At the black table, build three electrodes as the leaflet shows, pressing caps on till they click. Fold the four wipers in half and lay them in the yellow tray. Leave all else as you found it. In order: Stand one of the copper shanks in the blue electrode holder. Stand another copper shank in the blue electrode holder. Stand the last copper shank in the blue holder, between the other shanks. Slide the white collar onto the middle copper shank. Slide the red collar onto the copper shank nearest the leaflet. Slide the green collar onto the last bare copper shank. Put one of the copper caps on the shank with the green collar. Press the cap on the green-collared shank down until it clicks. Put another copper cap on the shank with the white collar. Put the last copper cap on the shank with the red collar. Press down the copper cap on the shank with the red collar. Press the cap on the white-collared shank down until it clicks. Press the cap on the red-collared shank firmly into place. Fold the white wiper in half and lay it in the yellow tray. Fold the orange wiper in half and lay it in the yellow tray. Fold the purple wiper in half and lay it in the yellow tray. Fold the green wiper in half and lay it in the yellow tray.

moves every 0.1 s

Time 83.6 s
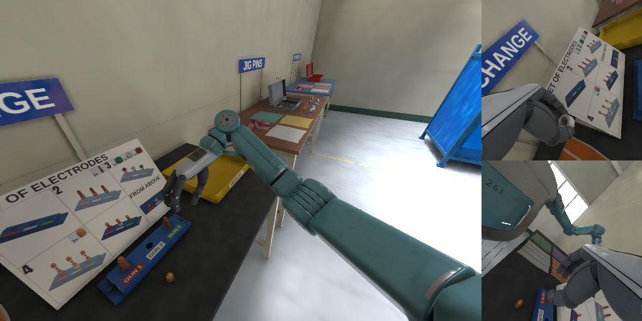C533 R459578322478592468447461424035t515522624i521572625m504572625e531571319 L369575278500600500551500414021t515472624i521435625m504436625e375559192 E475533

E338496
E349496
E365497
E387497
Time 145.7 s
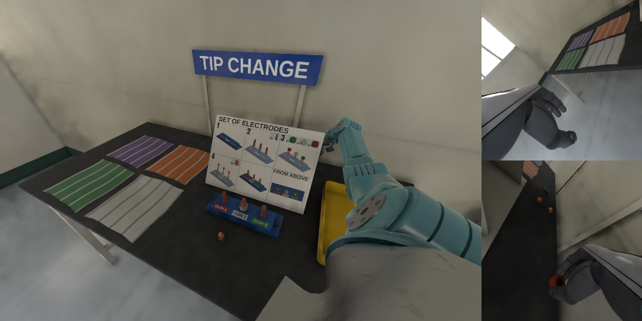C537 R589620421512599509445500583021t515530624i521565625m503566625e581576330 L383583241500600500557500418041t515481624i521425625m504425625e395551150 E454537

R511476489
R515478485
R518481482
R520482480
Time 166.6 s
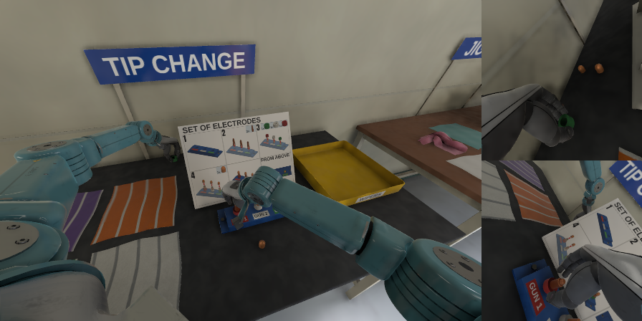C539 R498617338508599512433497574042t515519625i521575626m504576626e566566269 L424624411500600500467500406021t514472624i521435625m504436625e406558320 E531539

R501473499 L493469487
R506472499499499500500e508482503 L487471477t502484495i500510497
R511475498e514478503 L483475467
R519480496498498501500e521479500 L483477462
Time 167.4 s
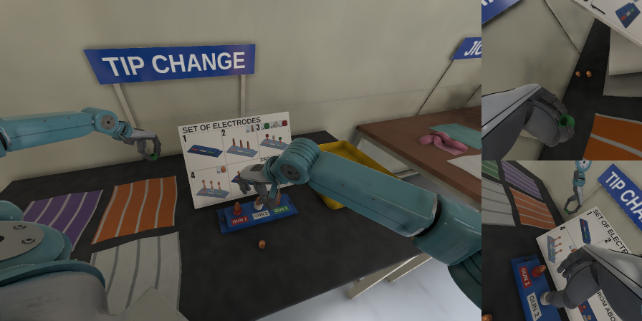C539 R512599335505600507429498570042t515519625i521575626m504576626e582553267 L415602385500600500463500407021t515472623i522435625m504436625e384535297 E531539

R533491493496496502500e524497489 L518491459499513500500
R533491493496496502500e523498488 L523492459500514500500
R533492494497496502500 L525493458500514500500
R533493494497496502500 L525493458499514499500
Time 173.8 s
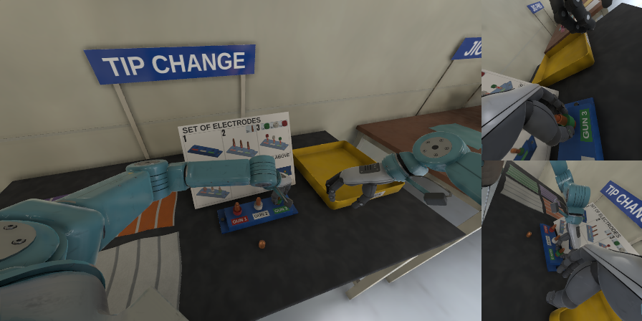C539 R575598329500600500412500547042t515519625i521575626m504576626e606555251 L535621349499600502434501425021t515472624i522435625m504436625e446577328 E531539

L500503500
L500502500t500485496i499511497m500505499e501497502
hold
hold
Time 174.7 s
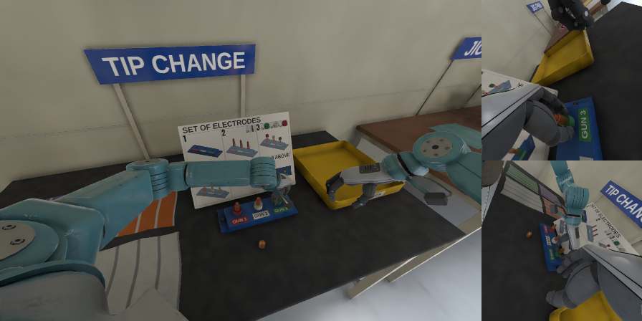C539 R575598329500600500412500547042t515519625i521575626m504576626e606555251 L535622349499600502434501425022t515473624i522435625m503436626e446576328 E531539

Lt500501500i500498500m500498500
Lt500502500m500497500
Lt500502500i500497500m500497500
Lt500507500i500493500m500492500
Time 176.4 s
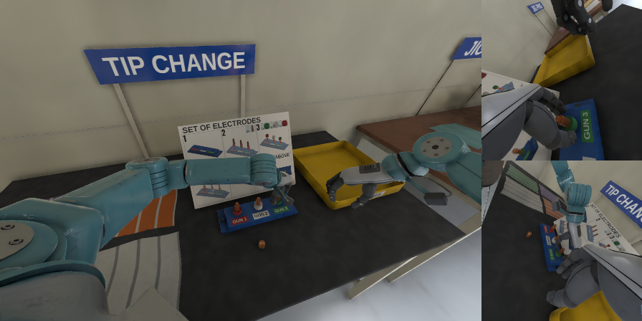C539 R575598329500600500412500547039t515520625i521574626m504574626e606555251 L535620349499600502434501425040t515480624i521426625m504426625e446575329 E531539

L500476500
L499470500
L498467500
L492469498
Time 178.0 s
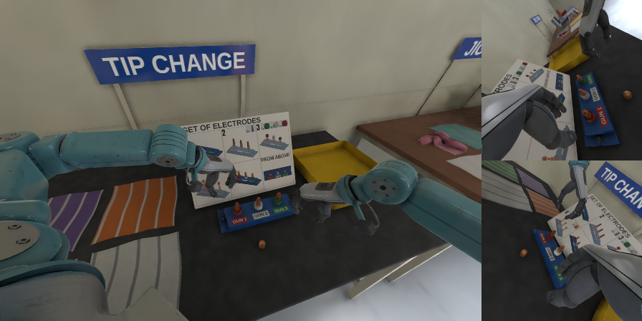C539 R546606322500600500427500568037t515521625i521573626m504573626e607560248 L486597338500600501426500433040t515480624i521426625m504426625e397550314 E531539

R465509491500510500500 L468497494499502500500
R465509491500510500500 L473498495499502500500
R465510491500509501500 L478498496
R467513492500508501500 L484499496500501500500
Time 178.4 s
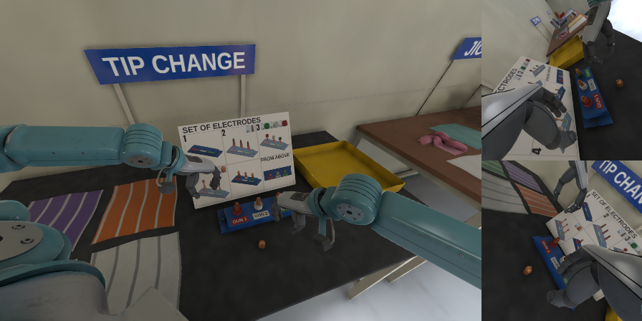C539 R533610319500600500436500577037t515521625i521573626m504573626e602562252 L476596337500600500425500434040t515480624i521426625m504426625e387539303 E531539

R470516492500506500500 L488499497
R475519493 L493500499
R480519494500501500500
R485518496
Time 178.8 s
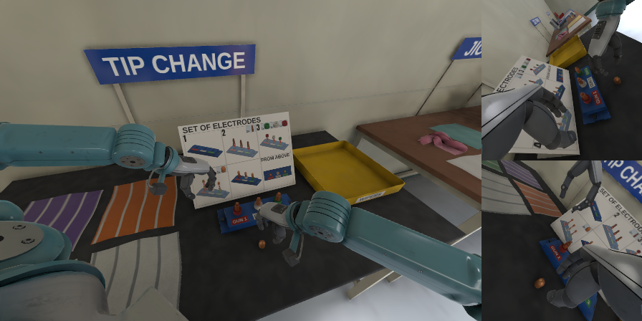C539 R521618315500600500441500580037t515521625i521573626m504573626e596568254 L473596336500600500424500435040t515480624i521426625m504426625e385536299 E531539

R488515497
R490511497
R493508498
R497504499
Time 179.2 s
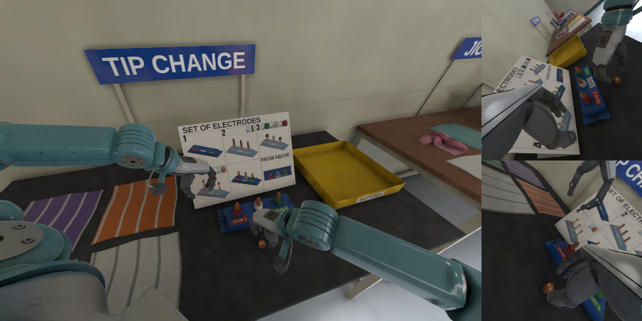C539 R518622314500600500441500580037t515521625i521573626m504573626e593571255 L473596336500600500424500435040t515480624i521426625m504426625e385536299 E531539

hold
hold
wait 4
R501504500
R501508500
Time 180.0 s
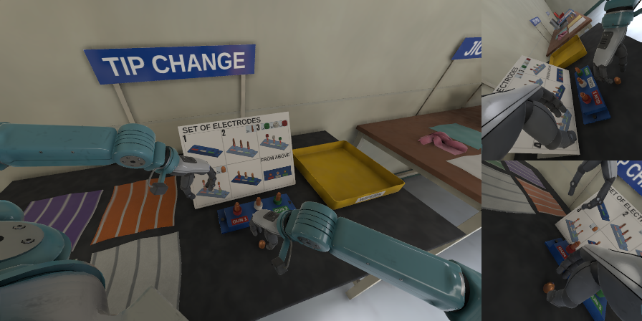C539 R518623314500600500441500580037t515521625i521573626m504573626e593572255 L473596336500600500424500435040t515480624i521426625m504426625e385536299 E531539

R501511500
R501513500
R500513500
R500512500
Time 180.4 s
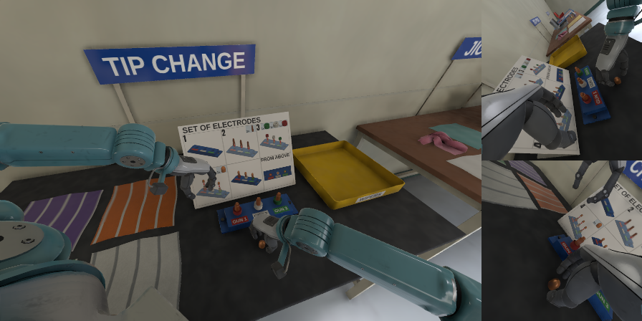C539 R518629314500600500441500580037t515521625i521573626m504573626e592574254 L473596336500600500424500435040t515480624i521426625m504426625e385536299 E531539

R500510500
R500507500e500500500
hold
hold
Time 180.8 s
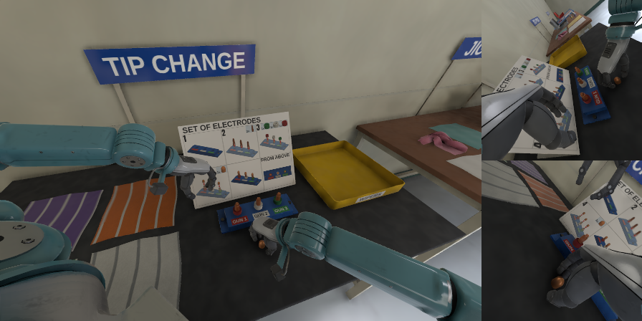C539 R518631314500600500441500580037t515521625i521573626m504573626e592575254 L473596336500600500424500435040t515480624i521426625m504426625e385536299 E531539

R500500500
hold
Rt500504500i500496500m500496500
Rt500510500i500490500m500491500
Rt500513500i500487500m500487500
Rt500504499i500497499m500498499
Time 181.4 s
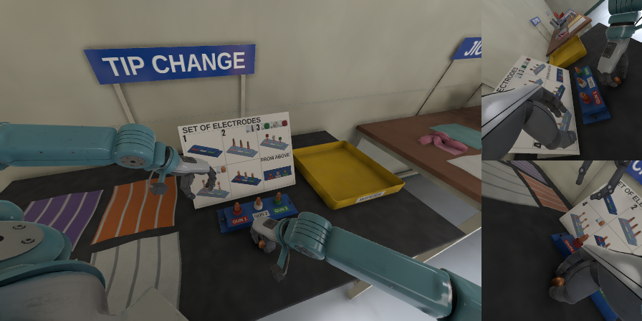C539 R518631314500600500441500580017t515530625i521563626m504563626e592575254 L473596336500600500424500435040t515480624i521426625m504426625e385536299 E531539

Rt501510497i500494498m500496498
Rt500504500i500496500m500496500
Rt500506499i500495500m500496500
Rt501510497i500492498m501496499
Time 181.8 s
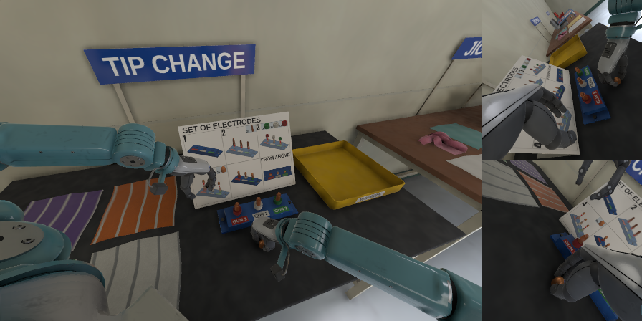C539 R518631314500600500441500580013t515533625i521561626m504560625e592575254 L473596336500600500424500435040t515480624i521426625m504426625e385536299 E531539

Rt502515495i499490496m501496498
Rt501511496i499492497m500497498
Rt501512496i499491497m500496498
Rm500496499
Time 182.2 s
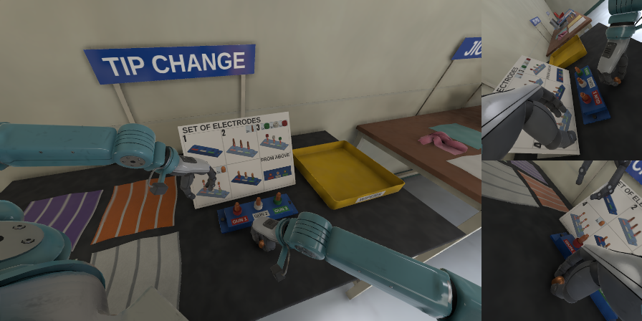C539 R518631314500600500441500580011t515534624i521561625m504560625e592575254 L473596336500600500424500435040t515480624i521426625m504426625e385536299 E531539

hold
hold
R500495500
R500490500
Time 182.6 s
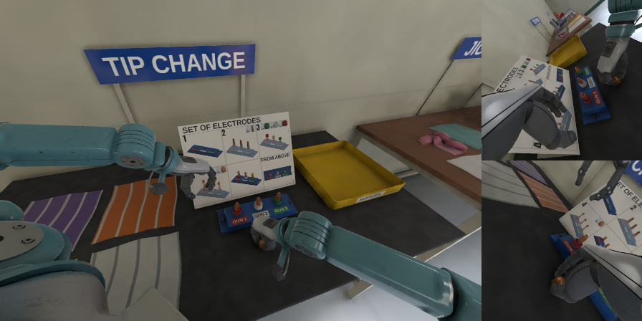C539 R518630314500600500441500580011t515534624i521561625m504560625e592575254 L473596336500600500424500435040t515480624i521426625m504426625e385536299 E531539

R500484500
R500481500
R500476500
R500473500
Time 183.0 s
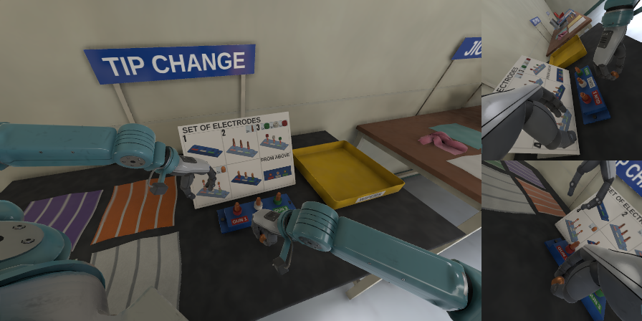C539 R518621314500600500441500580011t515534624i521561625m504560625e594571255 L473596336500600500424500435040t515480624i521426625m504426625e385536299 E531539

R500470500
R501469502
R503473507
R506480513
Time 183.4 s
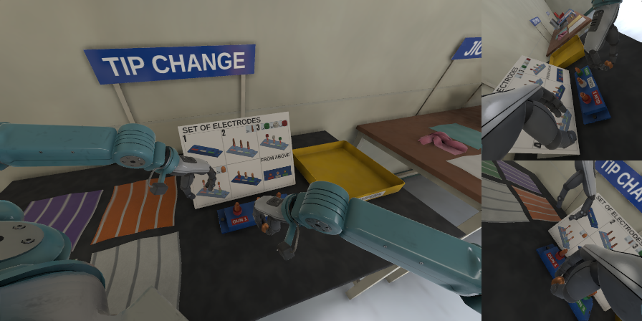C539 R519609316500600500441500580011t515534624i521561625m504560625e595565257 L473596336500600500424500435040t515480624i521426625m504426625e385536299 E531539

R510488521500501500500
R512493527e496489506
R513496529500501500500
R514497530500502500500t502514496i500489497m500496498
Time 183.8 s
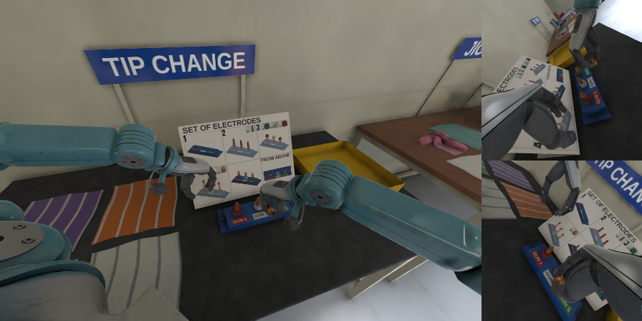C539 R524606327500600500442500581011t515534624i521561625m504560625e593561259 L473596336500600500424500435040t515480624i521426625m504426625e385536299 E531539

R515497530t503515495i500488496m500495498
R515497530500501500500t503517494i499487495
R514497530500501500500
R514497530501502500500
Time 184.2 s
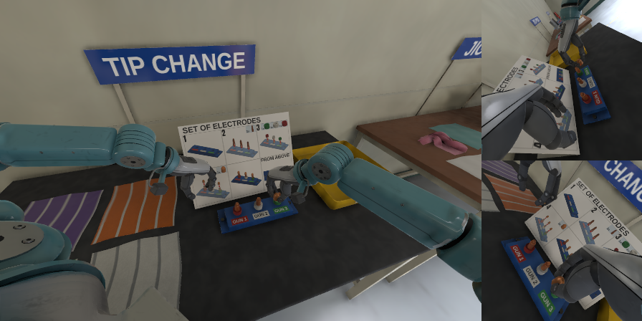C539 R530605340500600499443501582011t515534624i521560625m504559625e588559263 L473596336500600500424500435040t515480624i521426625m504426625e385536299 E531539

R512497527
R510499522e488491508
R507504515e491492506
R504509508500501499500e495497503
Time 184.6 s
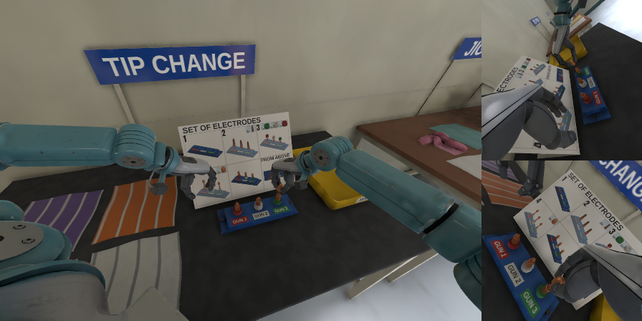C539 R534606348500600500444500583011t515534624i521560625m504559625e583556266 L473596336500600500424500435040t515480624i521426625m504426625e385536299 E531539

R501510503t502514495i500489496m501496498e497502501
R501508501t502512497i500491497m501497499e499503500
Re500502499
R500502500
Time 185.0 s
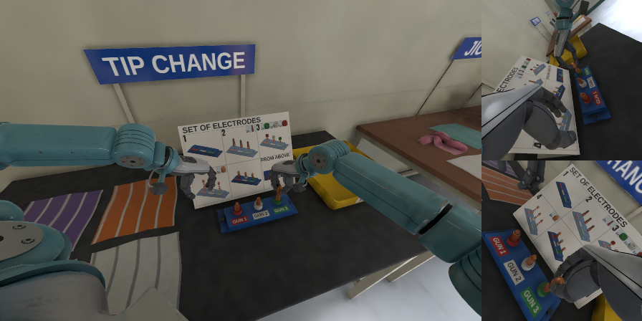C539 R534609349501600499445501583011t515534624i522560625m504560625e582557266 L473596336500600500424500435040t515480624i521426625m504426625e385536299 E531539

Rt502512496 L500500500
hold
hold
hold
hold
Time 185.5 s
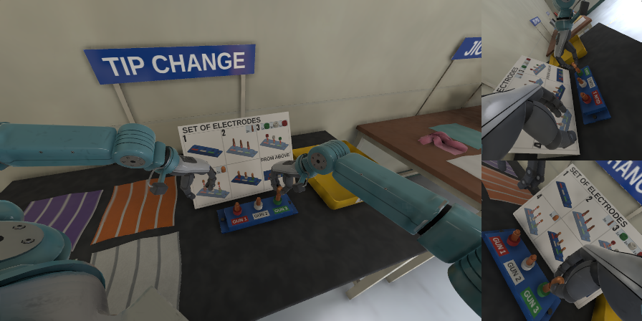C539 R534609349501600500445501583011t516534624i522560625m504560625e582557266 L473596336500600500424500435040t515480624i521426625m504426625e385536299 E531539

R500501500502500500500
R500502499503500500500
R501503499503500500500
R500503499503500500500
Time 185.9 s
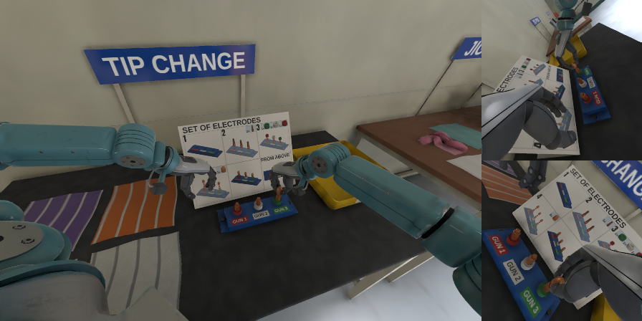C539 R534609349501600503445498583011t516534624i522560625m504560625e583558266 L473596336500600500424500435040t515480624i521426625m504426625e385536299 E531539

R500502500502500500500
hold
hold
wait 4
R500501500
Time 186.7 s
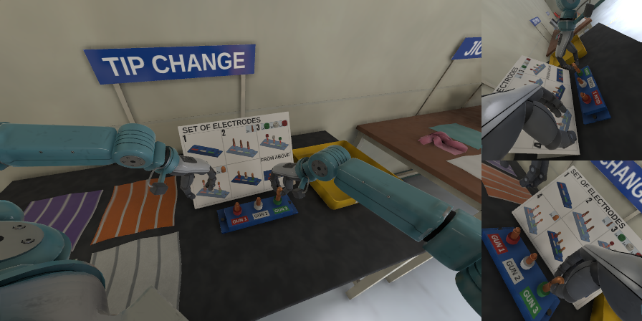C539 R534610349501600505445496583011t516534624i522560625m504560625e584559265 L473596336500600500424500435040t515480624i521426625m504426625e385536299 E531539

R500501500499500499500
R500502500
R500502500
R500503500
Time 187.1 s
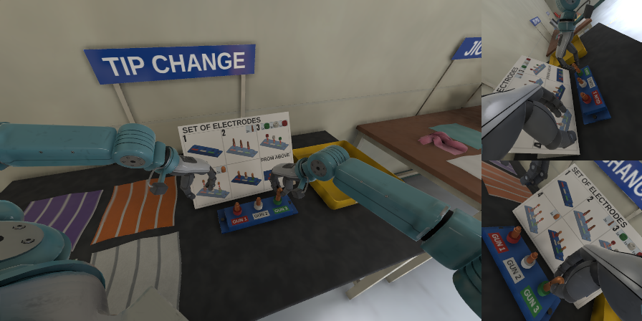C539 R535611349502600504445498583011t516534624i522560625m504560625e583559265 L473596336500600500424500435040t515480624i521426625m504426625e385536299 E531539

R500503500
R500503500
R500503500
R500502500
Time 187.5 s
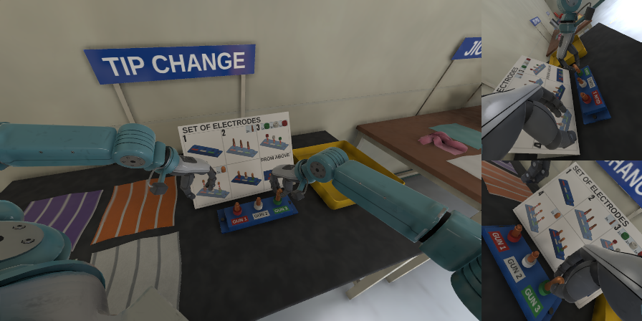C539 R535612349502600504445498583011t516534624i522560625m504560625e583559265 L473596336500600500424500435040t515480624i521426625m504426625e385536299 E531539

R500502500
R500502500
hold
Rt503514495i499489496
Rt504516495i499488496m500496498
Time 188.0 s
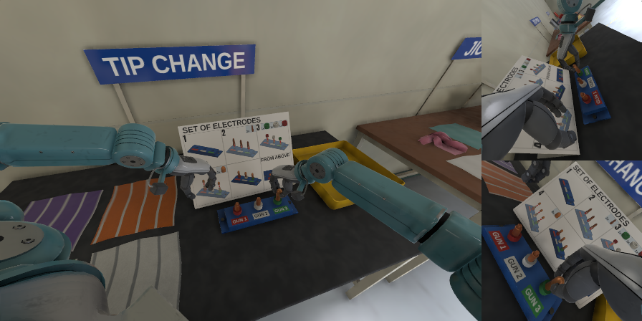C539 R535613349502600504445498583011t516534624i522560625m504560625e583560265 L473596336500600500424500435040t515480624i521426625m504426625e385536299 E531539

Rt504518494i499487495m500495498
Rt503517494
Ri498487495
hold
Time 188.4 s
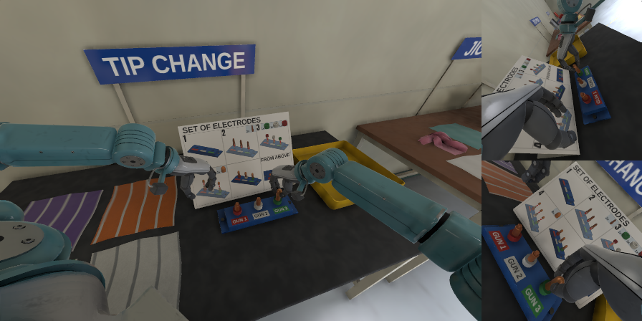C539 R535613349501600504445498583010t516534624i522560625m504559625e583560265 L473596336500600500424500435040t515480624i521426625m504426625e385536299 E531539

hold
R500503500
R500504500
R500504500
R500505500
R500506500
R500507500
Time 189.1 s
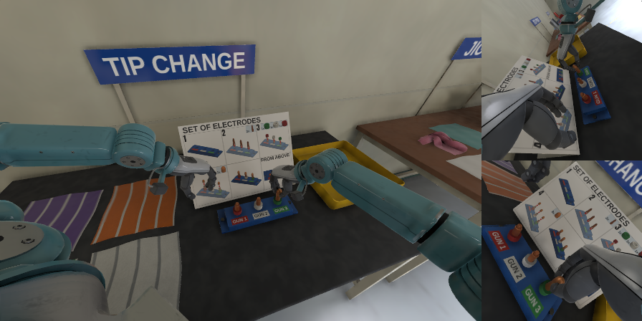C539 R534613349501600504445497583010t516534624i521560625m504559625e583560265 L473596336500600500424500435040t515480624i521426625m504426625e385536300 E531539

hold
hold
hold
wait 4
R501504500
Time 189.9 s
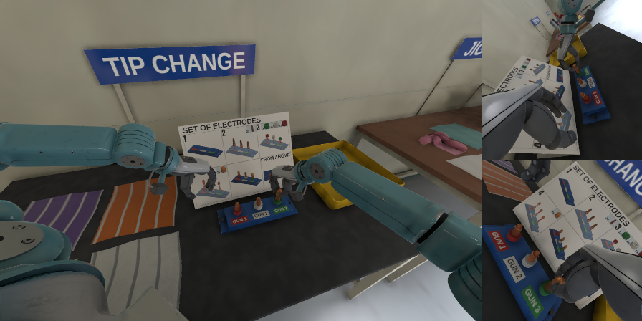C539 R534613350501600504445497583010t516534624i521560625m504559625e583560266 L473596336500600500424500435040t515480624i521426625m504426625e385536300 E531539

R501502500
R500501500
R500500499
R500499499
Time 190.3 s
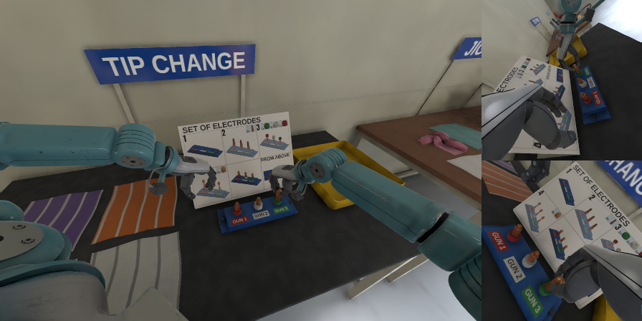C539 R534613349501600504445498583010t516534624i521560625m504559625e583560265 L473596336500600500424500435040t515480624i521426625m504426625e385536299 E531539

R500498500t501515495i500489496m500498499
Rt500512497i500490497
hold
hold
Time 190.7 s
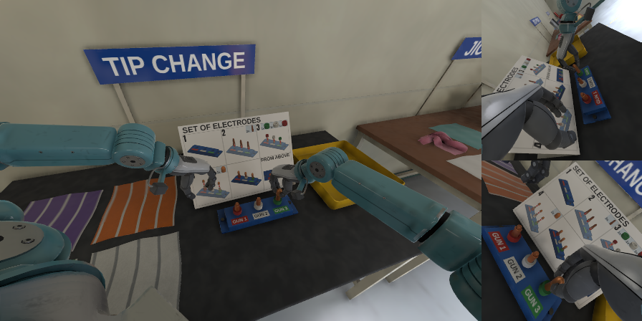C539 R534612349502600504445498583011t515534624i522560625m504560625e583560265 L473596336500600500424500435040t515480624i521426625m504426625e385536299 E531539

Rt502512496
hold
hold
hold
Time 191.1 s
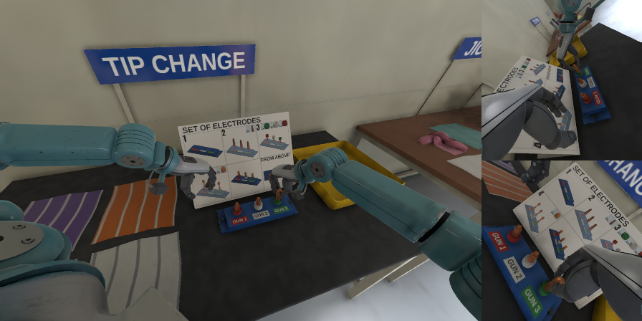C539 R534612349502600504445498583011t516534624i522560625m504560625e583560265 L473596336500600500424500435040t515480624i521426625m504426625e385536299 E531539

Rt502518494i498487495m501496499
Rt502519493i498486494m501495498
R500499500t503520493i499485494m500494498
hold
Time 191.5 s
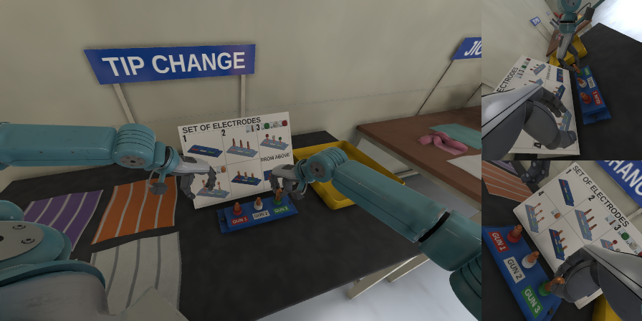C539 R534612349502600504445498583011t515534624i521560625m504559625e583559265 L473596336500600500424500435040t515480624i521426625m504426625e385536299 E531539

R500498500
R501497500
R501496500
R500496500t502518494i498486495m501495498
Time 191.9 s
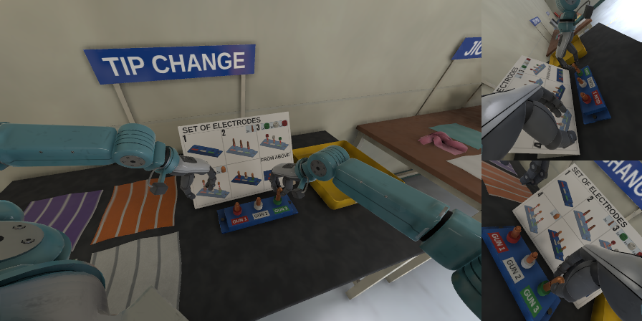C539 R535611349502600504445498583010t516535624i522559625m503559625e583559265 L473596336500600500424500435040t515480624i521426625m504426625e385536299 E531539

hold
Rt502517494i498487495
Rt503516494i498488495m500496498
Rt502515495i498488496
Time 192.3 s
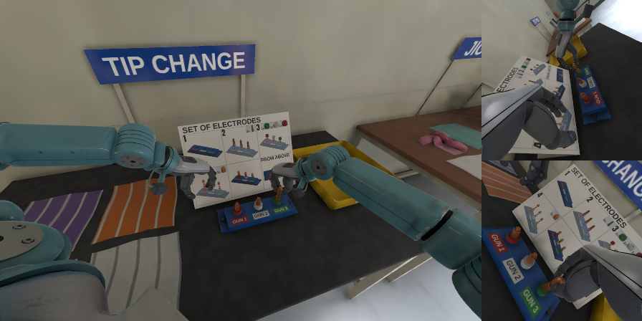C539 R534610349502600504445498583010t516534624i522559625m504559625e583559265 L473596336500600500424500435040t515480624i521426625m504426625e385536299 E531539

Ri498489496
Ri499488496
hold
hold
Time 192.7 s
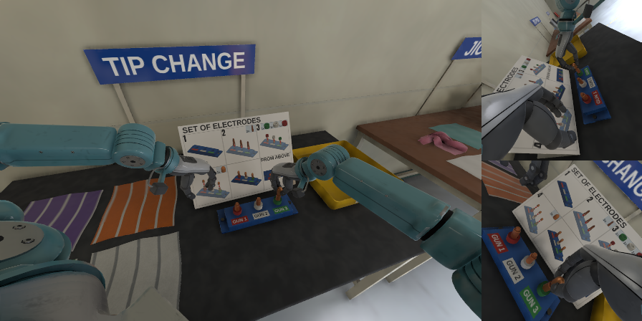C539 R534610349502600504445498583010t516534624i521559625m503559625e583559265 L473596336500600500424500435040t515480624i521426625m504426625e385536299 E531539

R500500500500500502500
R500500500500500504500
R501502500
R501503500
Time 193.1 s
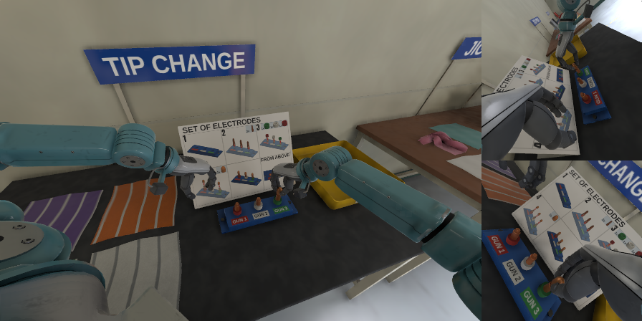C539 R534611349498600504445496583010t516534624i521559625m503559625e584560265 L473596336500600500424500435040t515480624i521426625m504426625e385536299 E531539

R500503500
R500503500
R500504500
R500504500
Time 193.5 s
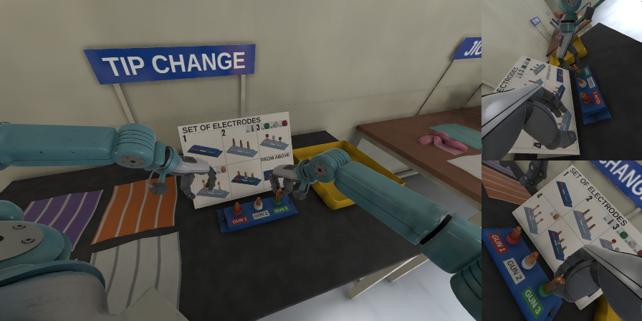C539 R534612349498600504445496583010t516534624i521559625m503559625e583561265 L473596336500600500424500435040t515480624i521426625m504426625e385536299 E531539

R500504500
R500504500
R500506500
R500508500t503518494i499486495m501496499
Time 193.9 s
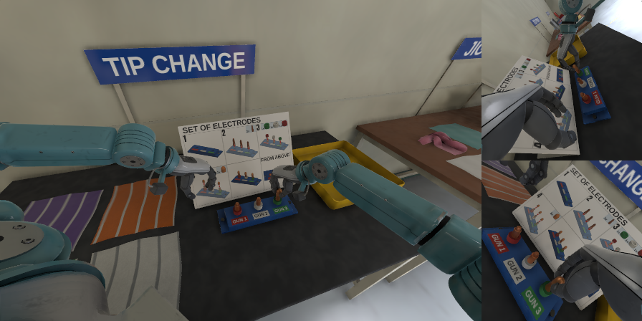C539 R534613350498600504445495583010t515534624i521559625m503559625e583561265 L473596336500600500424500435040t515480624i521426625m504426625e385536300 E531539

R500509499t503520493i499485494m501495499
R500510499t503522491i498484493m501494498
Rt503522492i498484493
Rt503521492
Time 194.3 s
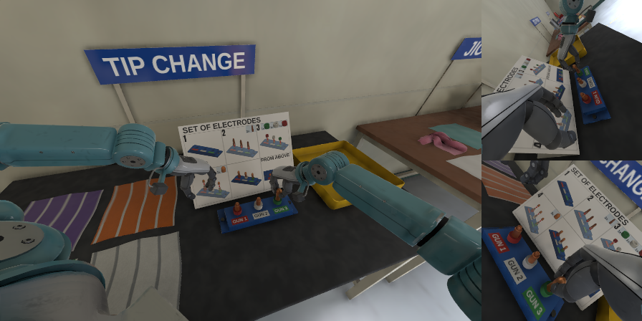C539 R534613349498600505445495583009t515535624i521558625m504559625e583562265 L473596336500600500424500435040t515480624i521426625m504426625e385536300 E531539

Rt503523491i499484493m501493497
Rt501521491i500490496m501490496
Ri500491496
Rt500521491
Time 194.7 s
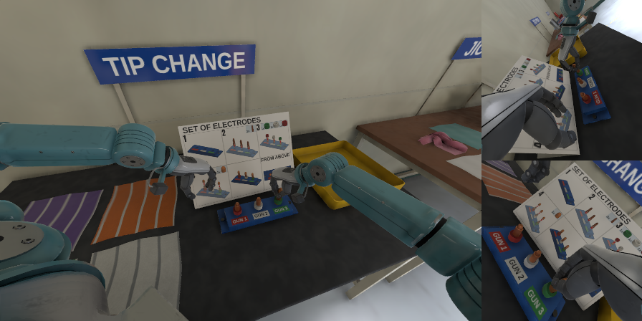C539 R534615349498600504445495583000t520542622i521550622m504560626e583562265 L473596336500600500424500435040t515480624i521426625m504426625e385536299 E531539

Rt498516493i499494498
Rt498514494i499494498m500491496
Rt498512495i499495498m500492497
Rt497506498i500500499m500496498
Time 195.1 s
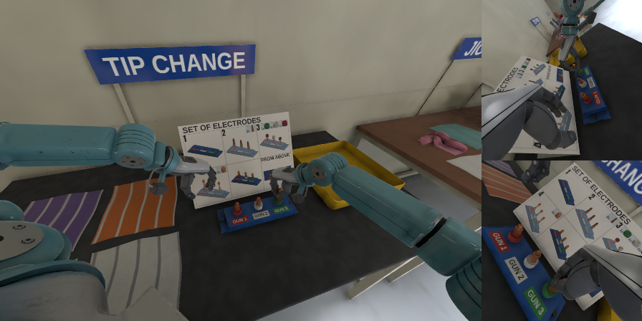C539 R534615349498600504445495583000t520542622i520552623m504560625e583562265 L473596336500600500424500435040t515480624i521426625m504426625e385536299 E531539

Rt496492501i501510501m500504499
Rt496483502i501517502m500510500
Rt495481502m501510500
Rt497484501
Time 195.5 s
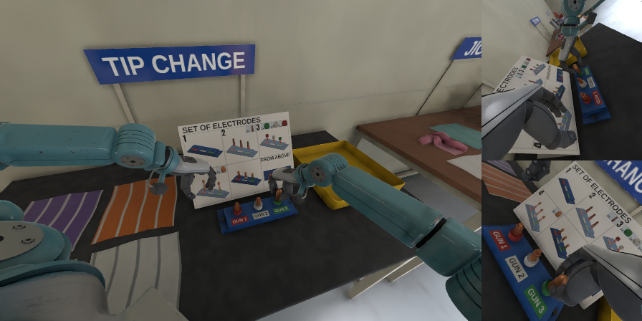C539 R534615349498600504445496583028t515526624i521568625m504569625e583562264 L473596336500600500424500435040t515480624i521426625m504426625e385536299 E531539

R500500500t499494500
Rt500499500
Rm500499500
Rt500501500
Rt500501500
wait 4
R500497500
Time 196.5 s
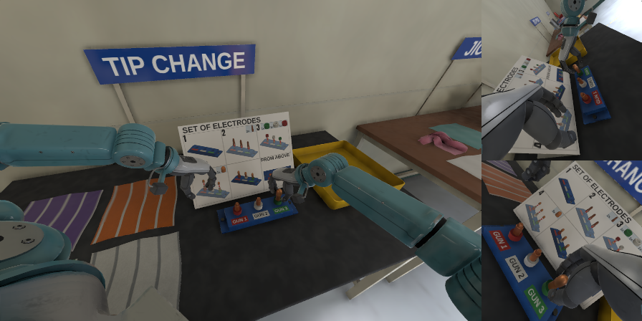C539 R534615349498600504445496583031t515524624i521569625m505570625e583562265 L473596336500600500424500435040t515480624i521426625m504426625e385536299 E531539

R500494500e502493501
R500490500
R501488500
R501485500
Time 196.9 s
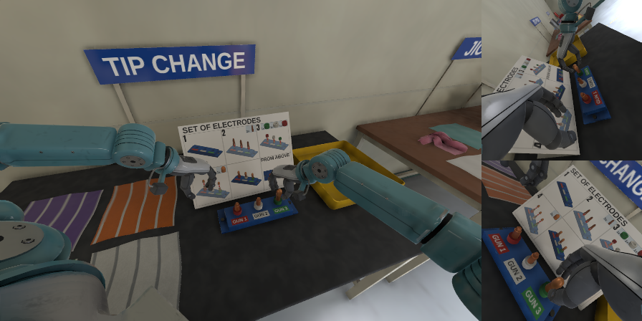C539 R534612349498600504445496583031t515524624i521569625m505570625e584560265 L473596336500600500424500435040t515480624i521426625m504426625e385536299 E531539

R500483500
R500484500501500501500
R501488500502501502500
R501492500503502504500
